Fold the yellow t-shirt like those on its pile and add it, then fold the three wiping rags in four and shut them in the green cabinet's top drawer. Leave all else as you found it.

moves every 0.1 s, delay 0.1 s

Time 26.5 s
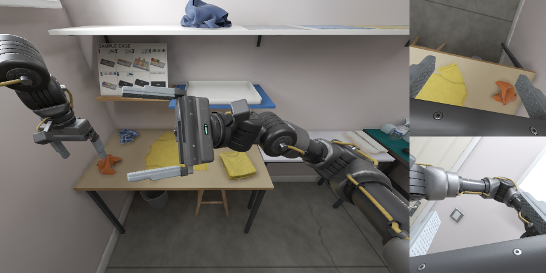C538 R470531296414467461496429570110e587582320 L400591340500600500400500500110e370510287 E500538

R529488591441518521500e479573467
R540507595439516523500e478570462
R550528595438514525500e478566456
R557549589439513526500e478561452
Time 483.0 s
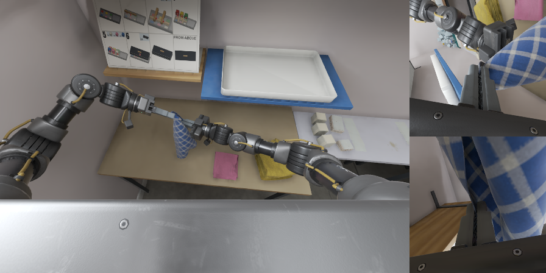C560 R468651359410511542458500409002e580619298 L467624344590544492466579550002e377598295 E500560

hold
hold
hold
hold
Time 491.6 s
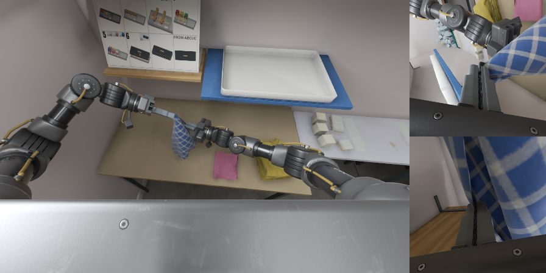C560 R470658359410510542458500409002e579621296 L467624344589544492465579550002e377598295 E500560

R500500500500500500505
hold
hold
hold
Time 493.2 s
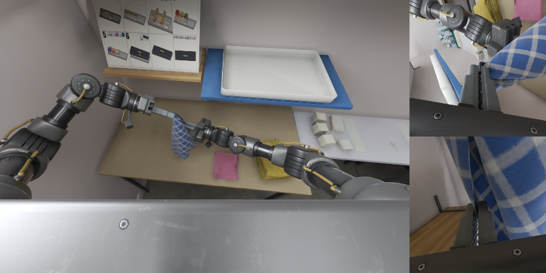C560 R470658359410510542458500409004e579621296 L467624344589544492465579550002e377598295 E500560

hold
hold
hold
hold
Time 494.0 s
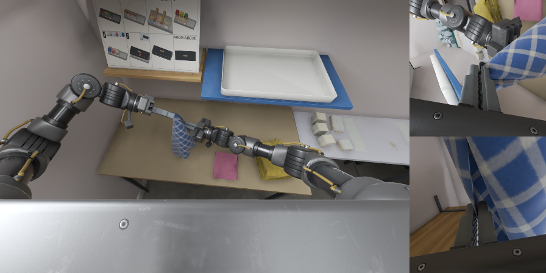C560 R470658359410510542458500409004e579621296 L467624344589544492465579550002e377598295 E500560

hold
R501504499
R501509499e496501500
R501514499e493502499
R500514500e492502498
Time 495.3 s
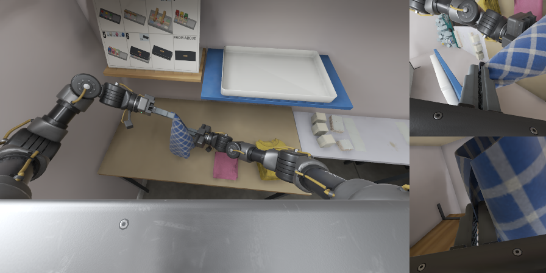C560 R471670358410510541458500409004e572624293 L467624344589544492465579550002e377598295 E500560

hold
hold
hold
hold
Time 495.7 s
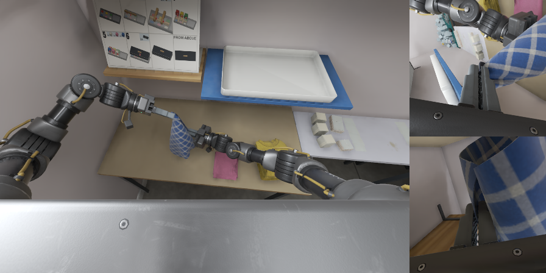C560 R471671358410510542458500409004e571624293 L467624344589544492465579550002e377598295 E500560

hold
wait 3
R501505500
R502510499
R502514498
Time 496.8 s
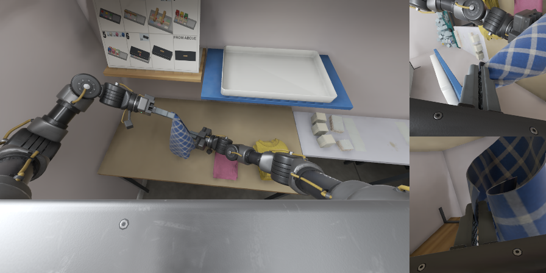C560 R472677358410510541458500409004e567626292 L467624344589544492465579550002e377598295 E500560

R502512499
R502509499
hold
hold
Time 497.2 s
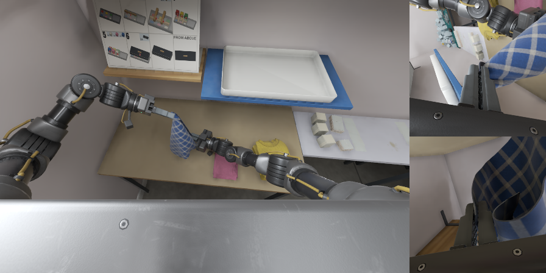C560 R473681357410510542458500409004e563627290 L467624344589544492465579550002e377598295 E500560

hold
R500500500500500500495
hold
hold
hold
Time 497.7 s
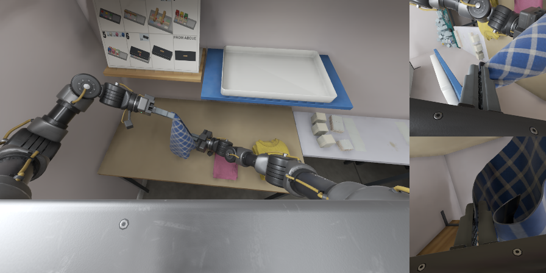C560 R473681357410510541458500409002e563627290 L467624344589544492465579550002e377598295 E500560

hold
hold
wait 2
R505496498501501497500 L498502501506498501500
R509493495501502494500 L496503503512496503500
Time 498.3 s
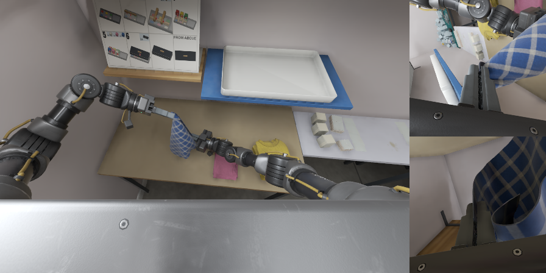C560 R473681357410510542458500409002e564627290 L467624344589544493465579550002e376598294 E500560

R512490493502502491500 L494504503517495504500
R512490491502501491500 L495503503518495504500
R512490492502501491500 L494504504518495503500
R512490493502501491500 L493504505517495503500
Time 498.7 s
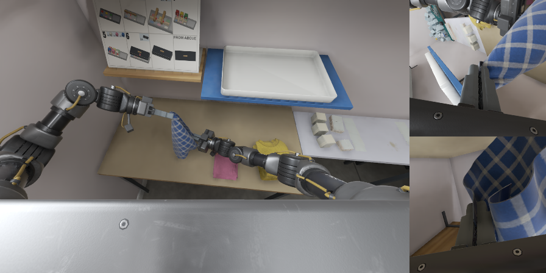C560 R476679355412518544456506410002e575626291 L465625345588548505459567561002e373600290 E500560

R512490493502501491500e527490506 L493504505517495504500
R512491493502501491500 L494504505517495504500
R512491493502501491500 L494504505518495504500
R512490493502501491500 L494504504517495504500
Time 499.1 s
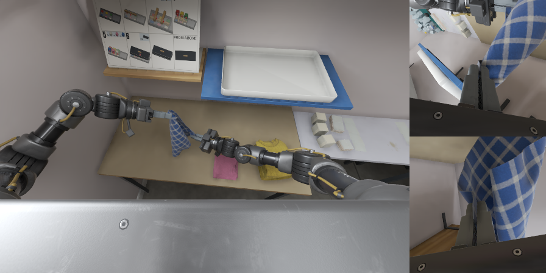C560 R481675353415527546456513411002e585622292 L463627347584549522452550572002e369602282 E500560

R514489492502501491500 L493504503516496507500
R515488492502501490500 L493506503515496511500
R516487493502501489500 L492507503515497514500
R516487493502501489500 L493508503514497515500
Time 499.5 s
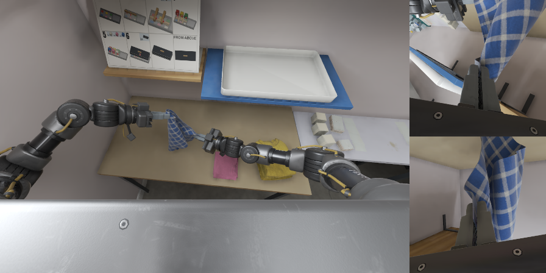C560 R486671350420536548457521412002e594618293 L460628349578550537445530578002e367604277 E500560

R516487493502501489500 L493507503514497515500
R515486492502501489500 L493507502514497515500
R515486492502501489500 L493506502514497514500
R516486492502501489500 L492507502514497514500
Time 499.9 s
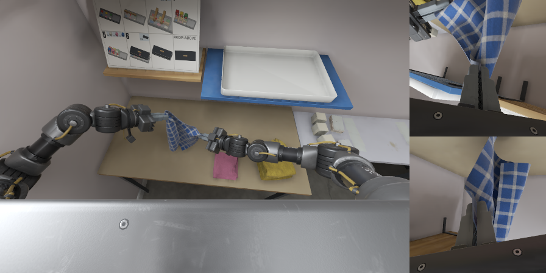C560 R492666347427546550459529413002e600614294 L458631350566556549438504579002e366604274 E500560

R516486493502501489500 L492506503515497515500
R516487493502501489500 L493506503515498515500
R516487492501501489500e510485508 L493505503515498515500
R516487493501501489500 L494505503513497513500
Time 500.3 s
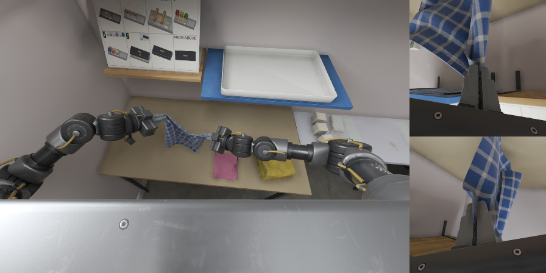C560 R498660344436556553463538415002e607608296 L454634351552557564438474574002e368609269 E500560

R510491495 L495503502509498509500
R504496498501500497500
L499500500
hold
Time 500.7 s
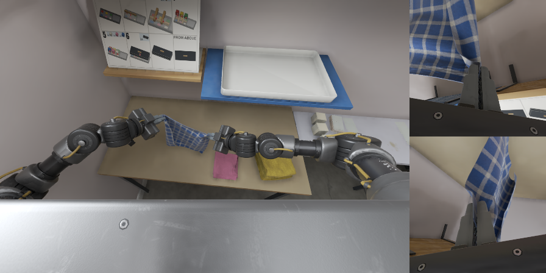C560 R502657342441560553466541416002e609606298 L453635352545555570440460570002e369612266 E500560

hold
hold
hold
hold
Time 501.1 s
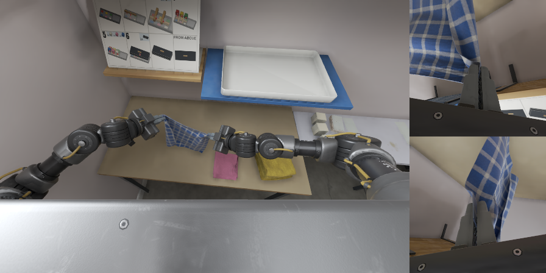C560 R502658342441560553466541416002e608606298 L453635352545555570440460570002e369612266 E500560

hold
hold
hold
hold
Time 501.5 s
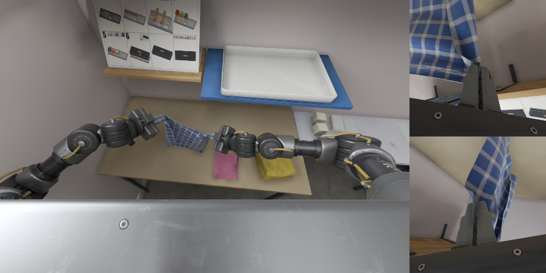C560 R502658342441560553466541416002e608606298 L453635352545555570440460570002e369612266 E500560

hold
hold
hold
hold
hold
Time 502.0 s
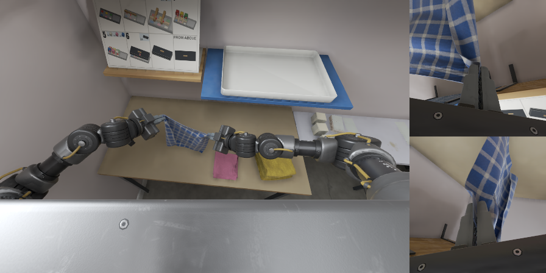C560 R502658342441560553466541416002e608606298 L453635352545555570440460570002e369612266 E500560

hold
Le511512494
Le521523488
Le529531485
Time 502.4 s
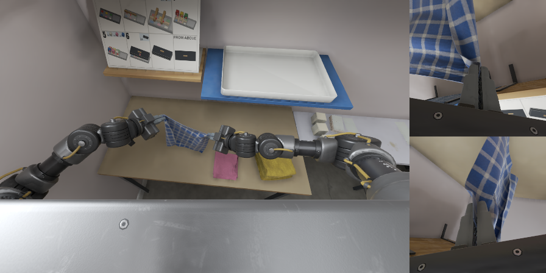C560 R502658342441560553466541416002e608606298 L453635352545555570440460570002e370613266 E500560

Le532530486
Le535529488
Le538527490
Le540525492
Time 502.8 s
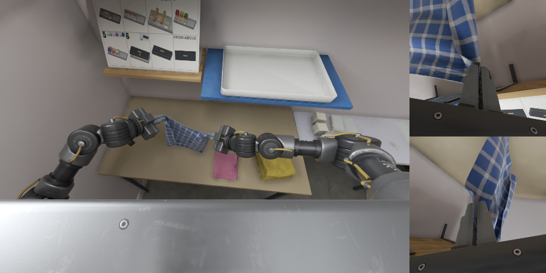C560 R502658342441560553466541416002e608606298 L453635352545555570440461570002e381624260 E500560

Le540522494
hold
Le514507499
hold
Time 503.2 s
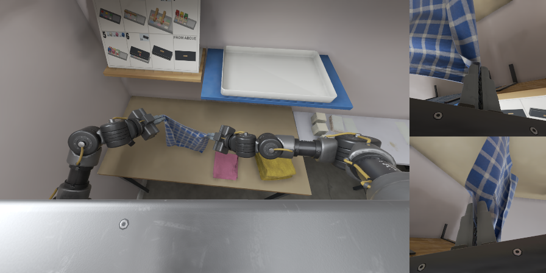C560 R502658342440560554466541416002e608606298 L453635352545555570440461570002e395632258 E500560

hold
hold
hold
hold
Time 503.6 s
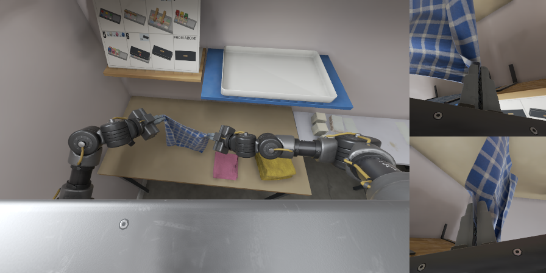C560 R502658342441560553466541416002e608606298 L453635352545555570440460570002e396633258 E500560

hold
R499497499502502494500 L496503498501502507500
R498495499503503489500 L492506496502504513500
R497493498504504485500 L489508494503506518500
R497493498505504485500 L488509494503507518500
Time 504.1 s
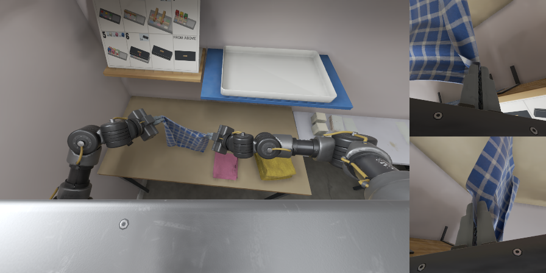C560 R501656342447563556468546417002e606606299 L451637351541559570447454571002e394632259 E500560

R498493497505504484500 L488508494503507518500
R498492497505504484500 L489508494503507518500
R498491498505504484500 L489508494503507519500
R498492498505504485500 L489508494503506518500
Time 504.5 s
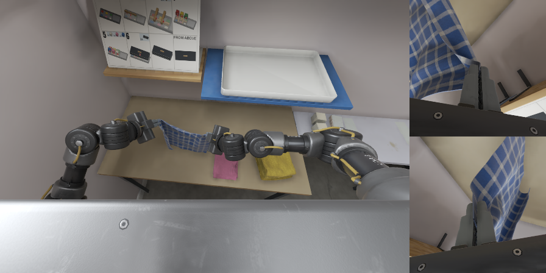C560 R501653341466569564475559423002e596607304 L446640348532565569469439573002e390629260 E500560

R498492498505504485500 L489508494503506518500
R498492498505505485500 L489508494503506518500
R498491497505505485500e466527483 L489508494502507518500
R498491497504504486500e469520488 L489507495502506517500
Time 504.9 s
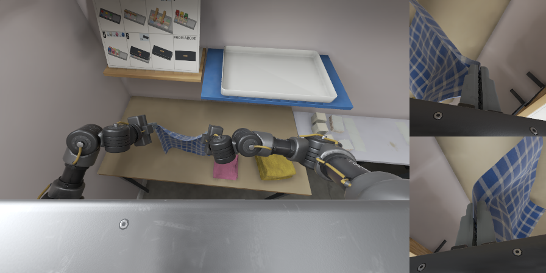C560 R500651341481570569482566427002e588614301 L443643346523569569487432572002e389628260 E500560

R499494498503502490500 L492505497502504511500
L497503498501502505500
hold
hold
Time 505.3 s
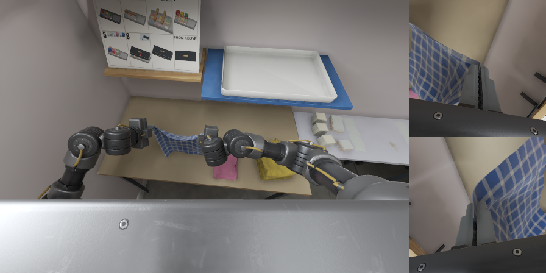C560 R500649340490569571488570430002e581619298 L440645345517570569500430571002e388629258 E500560

hold
hold
hold
L499500500
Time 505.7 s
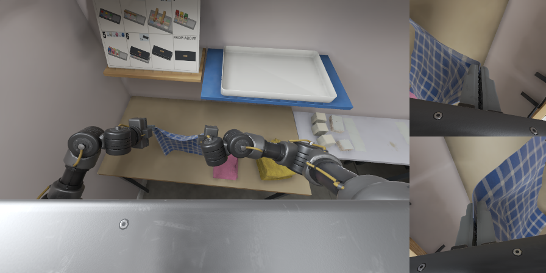C560 R500649340490569571488570430002e580619298 L440645345517570569500430571002e388628259 E500560

hold
hold
hold
hold
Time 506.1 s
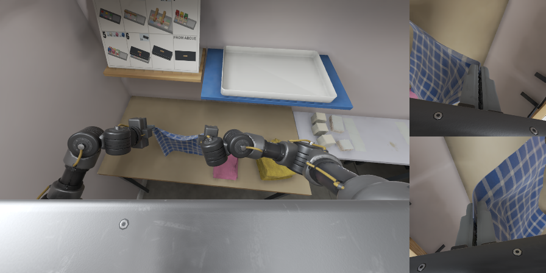C560 R500649340490569571488570430002e580619298 L440645345517570569500430571002e388628258 E500560

hold
hold
R498499501500501499500 L495499500
R495499501 L490499500500499501500
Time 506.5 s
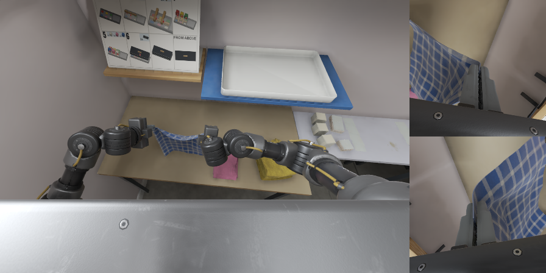C560 R500649340490569571488570430002e580619298 L440645345517570569500430571002e388628258 E500560

R493498501 L486498501
R493498500500500499500 L487499501500500501500
L491499501500500501500
hold
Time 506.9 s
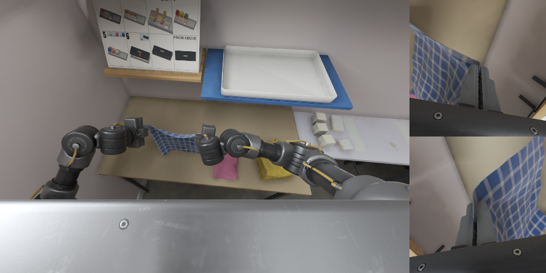C560 R498648340492570571488570430002e578620298 L435644346516570569500430571002e385627258 E500560

R500500500
L501499500
hold
hold
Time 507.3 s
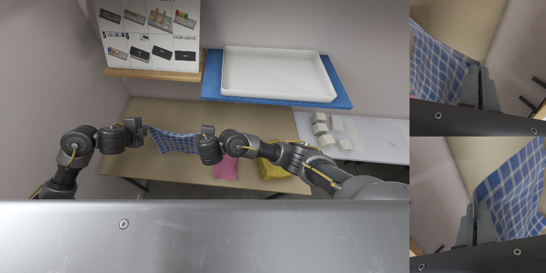C560 R497649340492570571488570430002e577620298 L435644346516570569500430571002e384626258 E500560

hold
hold
B499500500
B492500500
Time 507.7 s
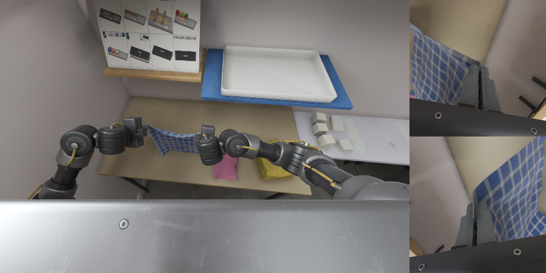C560 R497649340492570571488570430002e577620298 L435644346516570569500430571002e384626258 E500560

B479500500
B464500500
R500497494 B451500500
B442500500
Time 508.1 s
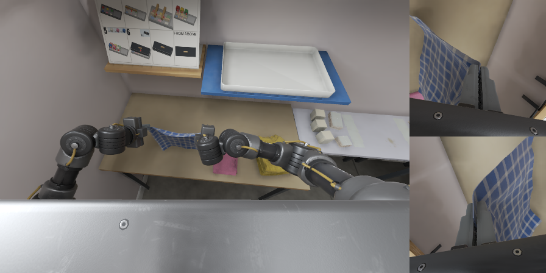C560 R497649340492570571488570429002e577620298 L435645345516571569500430572002e384626259 E500560

B436500500
B435500499
B439500499
B445500499
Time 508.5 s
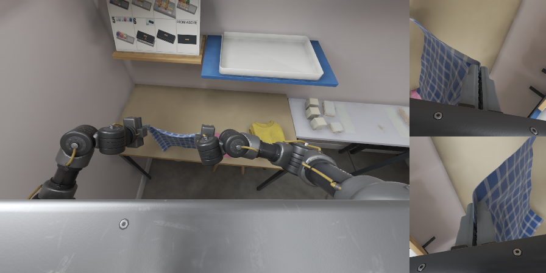C560 R497648340492570571488570430002e577620302 L435644346516570569500430571002e384626262 E500560

B455500500
B467500500
B483500500
hold
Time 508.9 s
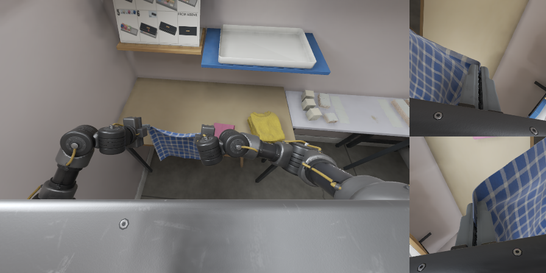C560 R497648341492569572488571430002e577620300 L435643346516570570500429571002e384626260 E500560

hold
hold
hold
hold
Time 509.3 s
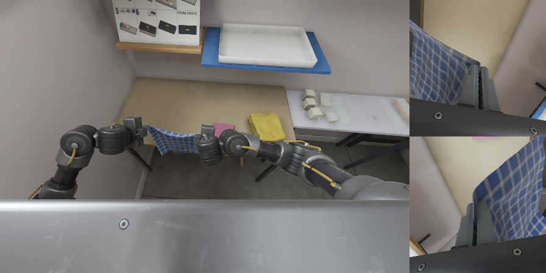C560 R497649340492570571488570430002e577620297 L435644345516570569500430571002e384626257 E500560

hold
hold
hold
hold
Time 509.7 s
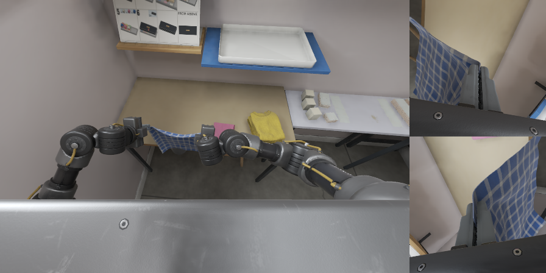C560 R497648340492570571488570430002e577620298 L435644346516570569500430571002e384626259 E500560

hold
hold
hold
hold
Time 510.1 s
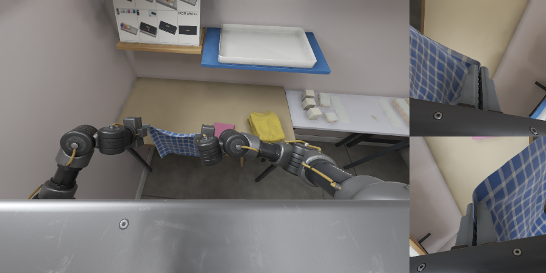C560 R497648340492570571488570430002e577620298 L435644346516570569500430571002e384626259 E500560

hold
hold
hold
hold
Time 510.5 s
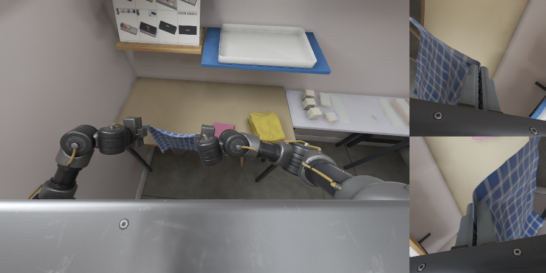C560 R497649340492570571488570430002e577620298 L435644346516570569500430571002e384626258 E500560

hold
hold
hold
hold
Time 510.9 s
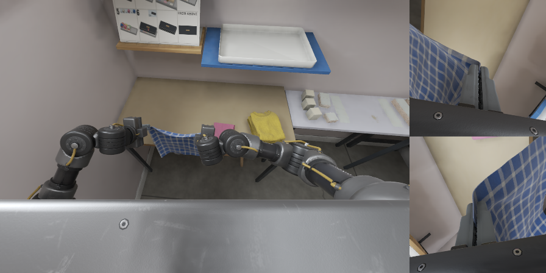C560 R497649340492570571488570430002e577620298 L435644346516570569500430571002e384626258 E500560

hold
hold
hold
hold
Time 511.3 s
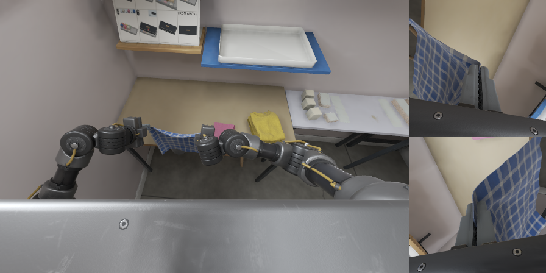C560 R497649340492570571488570430002e577620298 L435644346516570569500430571002e384626258 E500560

hold
hold
hold
hold
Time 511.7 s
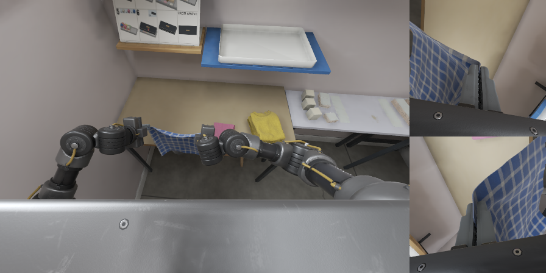C560 R497649340492570571488570430002e577620298 L435644346516570569500430571002e384626258 E500560

hold
hold
hold
hold
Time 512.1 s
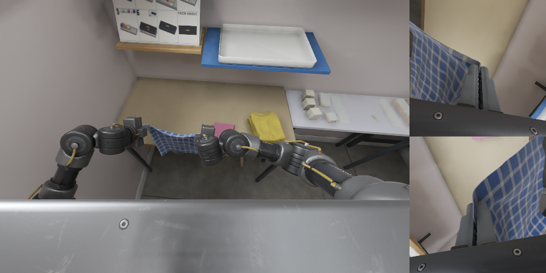C560 R497649340492570571488570430002e577620298 L435644346516570569500430571002e384626258 E500560

hold
hold
R500511500499500499500 L500511501498500501500
R500523501497500499500 L499523502497500502500
